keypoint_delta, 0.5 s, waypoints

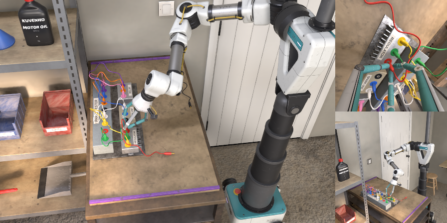R -162 1148 1084, -47 88 1, -87 -46 -17, 8, tips 0 -12 197, 8 6 198, -8 4 198. Base. Camera 1229, 1 70 72, 100 -2 0

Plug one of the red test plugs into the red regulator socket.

R502518501514507503487494498t500519493i472482485m527485486 B500500500
